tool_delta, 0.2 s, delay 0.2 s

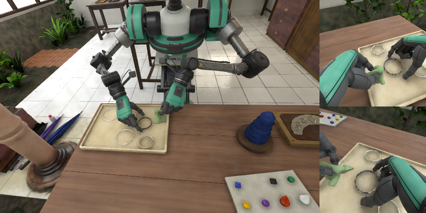R -126 495 414, 50 87 0, -1 1 -100, 53, tips 15 0 125, 15 92 125, 6 44 74, -10 40 66, -22 39 60. L -31 457 434, -50 86 5, 10 0 99, 0, tips 17 -43 123, 16 -59 124, 7 -45 62, -10 -43 56, -22 -42 51. Base. Camera 515, -6 70 71, 100 9 0

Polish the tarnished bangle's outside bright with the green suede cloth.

R498500503500500500477t500517500i501483500m500500497r500500497l501500497 L500500500t500493498i501507498m500500500r499500500l500500500 B500500500
